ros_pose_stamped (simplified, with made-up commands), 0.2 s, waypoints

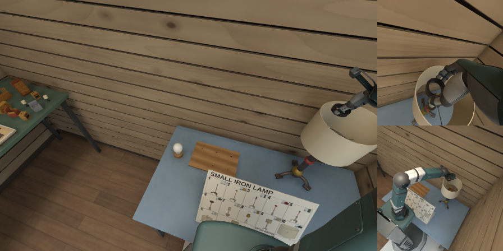R 592 -175 1255, 20 25 -95, 71 -71 -4, 46, tips 15 14 124, 23 76 126, 6 75 125. Base. Camera 12 197 1693, 60 20 -78, 32 -95 0
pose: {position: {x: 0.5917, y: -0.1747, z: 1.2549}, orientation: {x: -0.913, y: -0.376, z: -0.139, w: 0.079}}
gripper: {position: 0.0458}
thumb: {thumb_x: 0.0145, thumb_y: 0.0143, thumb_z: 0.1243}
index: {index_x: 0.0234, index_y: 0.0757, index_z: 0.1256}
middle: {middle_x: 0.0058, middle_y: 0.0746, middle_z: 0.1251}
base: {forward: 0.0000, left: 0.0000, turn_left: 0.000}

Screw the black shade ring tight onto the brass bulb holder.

pose: {position: {x: 0.5881, y: -0.2258, z: 1.2194}, orientation: {x: -0.927, y: -0.339, z: -0.142, w: 0.072}}
gripper: {position: 0.0310}
thumb: {thumb_x: 0.0153, thumb_y: 0.0313, thumb_z: 0.1216}
index: {index_x: 0.0226, index_y: 0.0667, index_z: 0.1243}
middle: {middle_x: 0.0060, middle_y: 0.0668, middle_z: 0.1234}
base: {forward: 0.0001, left: 0.0000, turn_left: 0.000}
